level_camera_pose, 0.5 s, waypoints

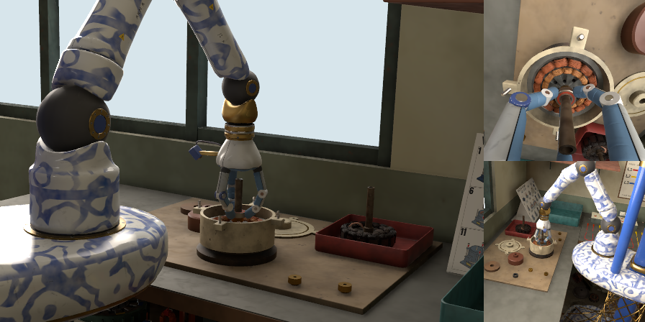R 3 371 1409, 1 100 0, 68 0 74, 26, tips 0 -19 146, 20 12 145, -18 11 146. Base. Camera 473, 1 19 98, 100 -3 0
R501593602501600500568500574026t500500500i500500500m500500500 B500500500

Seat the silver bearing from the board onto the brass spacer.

R501596602500600500568500574011t500529483i465479474m536479472
